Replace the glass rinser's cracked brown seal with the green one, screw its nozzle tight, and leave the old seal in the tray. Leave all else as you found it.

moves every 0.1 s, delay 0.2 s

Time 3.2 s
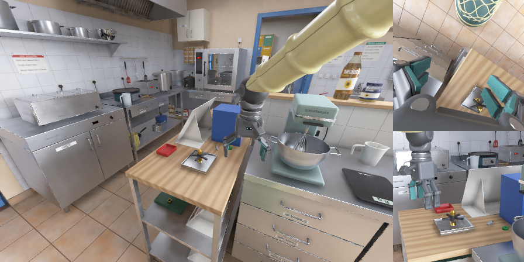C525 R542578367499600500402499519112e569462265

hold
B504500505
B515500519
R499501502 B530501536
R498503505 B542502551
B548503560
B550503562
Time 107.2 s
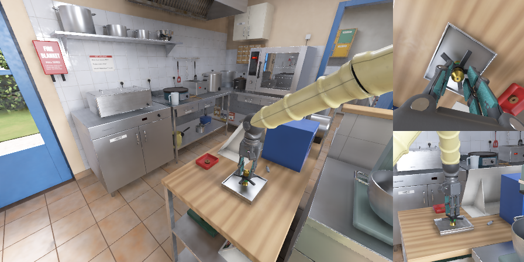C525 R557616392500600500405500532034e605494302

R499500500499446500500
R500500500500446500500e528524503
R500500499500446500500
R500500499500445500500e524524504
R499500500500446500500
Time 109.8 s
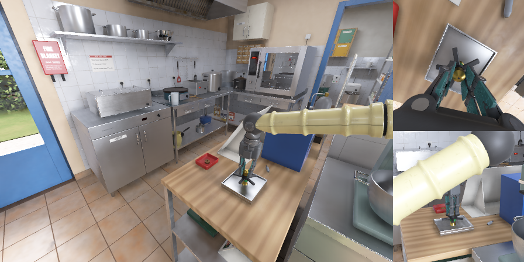C525 R557615392500600500574500432024e634524306

R499501500500548500500
R499501500501548500500e488484498
R499501500501548500500
R499501500500547500500
R499501500500547500500e484481497
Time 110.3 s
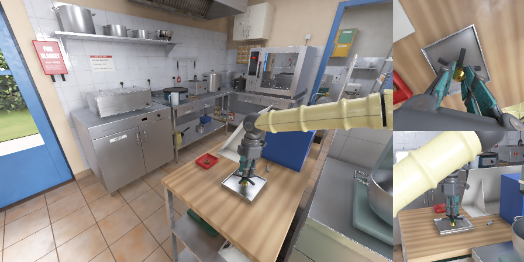C525 R557615392500600500493500400024e628515305

R499501500500548500500e484482497
R499501500500548500500e482481498
R499501500500548499500e480480498
R499501500500548499500
R499501500500548499500e476479497
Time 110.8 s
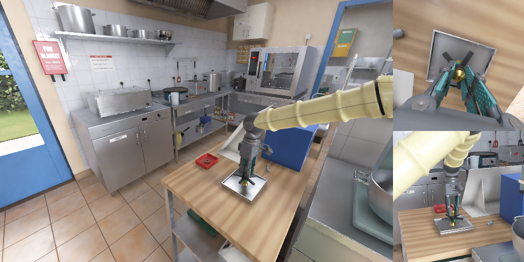C525 R557616392500600500418499442024e619505303

R499501500501547499500
R499501500500546499500
R499501500500538499500e476484498
R499501500500529499500
R499501500500524500500
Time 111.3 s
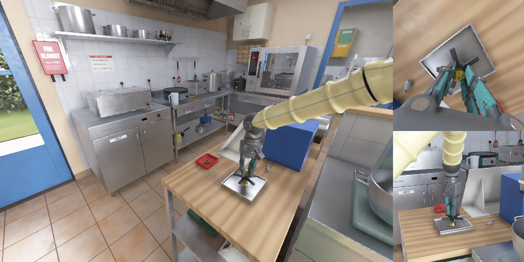C525 R557615392500600500402500521024e607495302

R499501500500523500500
R499501500500523500500
R499501500500523499500e484492500
R499501500500523499500
R499501500500523500500
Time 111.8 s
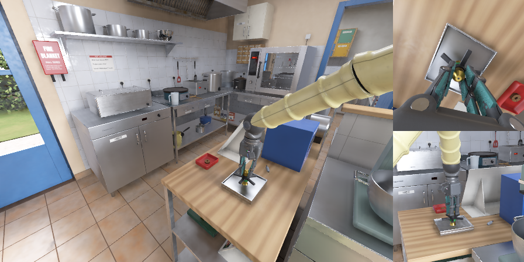C525 R557616392500600500424500565024e598490301

R499501500500523500500
R499501500500523500500
R499501500500523500500e482493499
R499501500500523500500
R499501500500523499500
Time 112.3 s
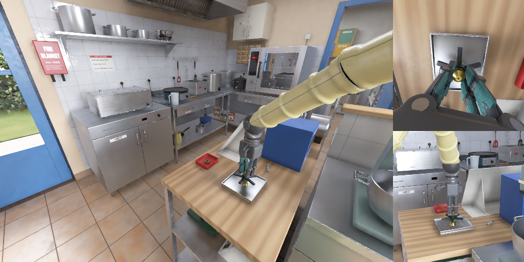C525 R557616392499600500454500589024e588486301

R499501500500523499500e481494499
R499500500500524499500
R499500500500524500500
R499500500500524500500
R499500500500523500500
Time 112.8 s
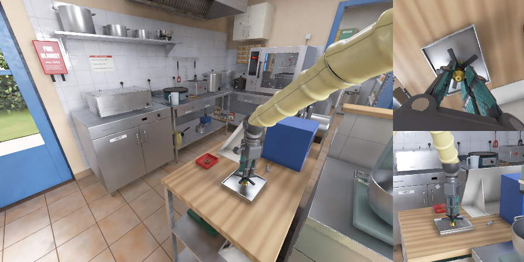C525 R557615392500600500495500600024e578482300

R499500500500518500500e486497500
R500500500500497500500
hold
hold
R499500500500499500500
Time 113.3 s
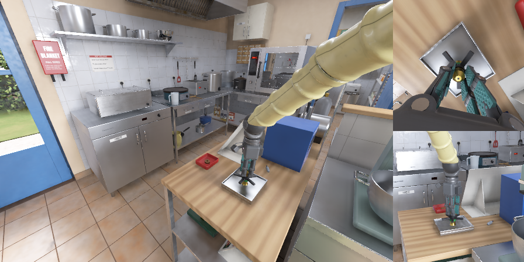C525 R557616392500600500510500600024e575482300

hold
R499500500500499500526
hold
hold
R500500500500500500500
R500499500
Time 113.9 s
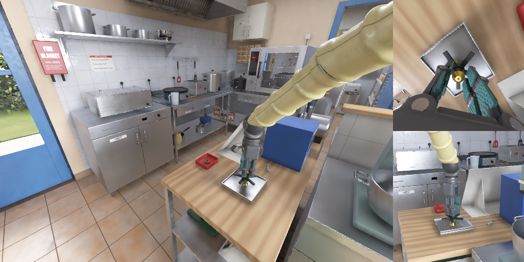C525 R557616392500600500509500600050e575482300

R500494500
R500486500
R500476500
R500468499
R500464500
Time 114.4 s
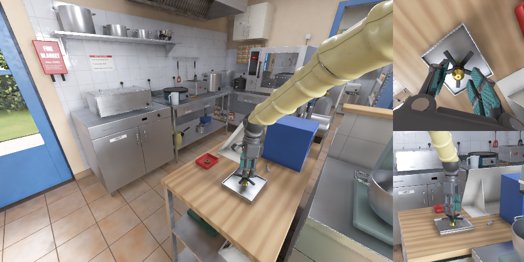C525 R557612392500600500509500600050e575480297

R499465500e502490484
R499473500e502493488
R500482500e501495492
R500491500e500497496
R500497500e500499499
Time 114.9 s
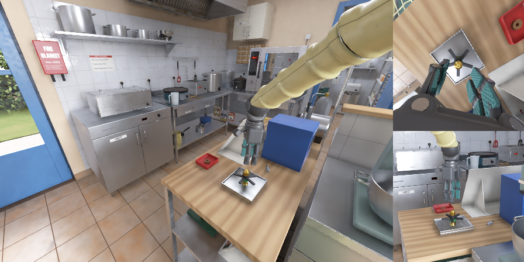C525 R557595392500600500509500600050e575475290

hold
hold
hold
hold
hold
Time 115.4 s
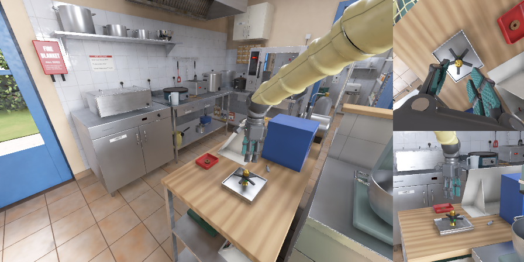C525 R557594392500600500509500600050e575474290

hold
hold
hold
hold
hold
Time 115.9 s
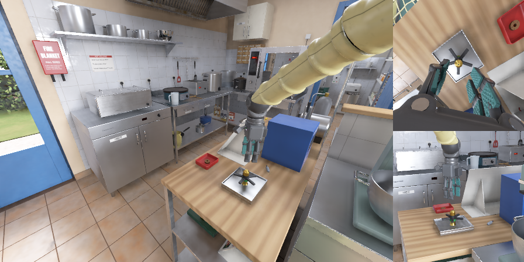C525 R557594392500600500509500600050e575474290

done
